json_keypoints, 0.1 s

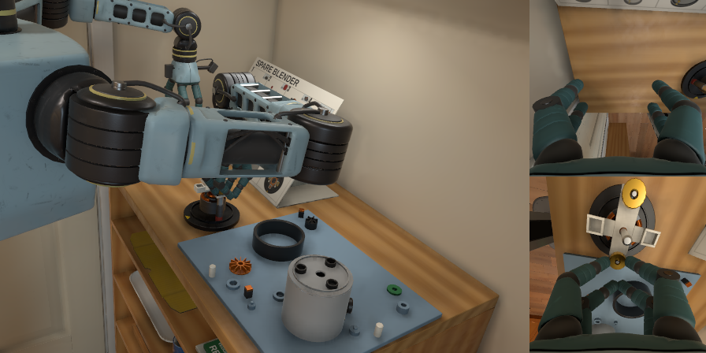R 455 -62 95, 0 0 -100, 100 -10 0, 17, tips 19 -16 130, 19 16 131, -19 6 127, -19 -6 127. L 584 234 160, 0 0 -100, -31 -95 1, 91, tips 18 53 131, 19 -54 131, -19 -53 131, -19 53 131. Base. Camera -208 -672 577, 71 55 -44, 65 -75 10
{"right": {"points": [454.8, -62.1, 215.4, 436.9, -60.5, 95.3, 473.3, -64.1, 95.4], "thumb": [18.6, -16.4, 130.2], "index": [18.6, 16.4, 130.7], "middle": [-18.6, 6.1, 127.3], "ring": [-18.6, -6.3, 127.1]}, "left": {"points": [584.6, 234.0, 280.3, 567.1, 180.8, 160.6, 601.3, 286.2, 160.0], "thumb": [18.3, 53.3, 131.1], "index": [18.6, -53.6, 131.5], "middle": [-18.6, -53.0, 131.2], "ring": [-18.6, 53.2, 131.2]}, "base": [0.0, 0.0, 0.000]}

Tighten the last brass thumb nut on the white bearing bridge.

{"right": {"points": [443.6, -57.0, 214.8, 435.7, -49.7, 94.8, 451.5, -65.0, 94.9], "thumb": [19.1, -6.0, 126.4], "index": [18.6, 0.2, 124.5], "middle": [-18.6, 0.5, 124.8], "ring": [-18.6, -0.5, 124.6]}, "left": {"points": [584.6, 234.1, 280.2, 567.1, 181.0, 160.5, 601.3, 286.5, 160.0], "index": [18.6, -53.6, 131.4], "middle": [-18.6, -52.7, 131.6], "ring": [-18.6, 52.9, 131.5]}, "base": [0.1, 0.0, 0.000]}
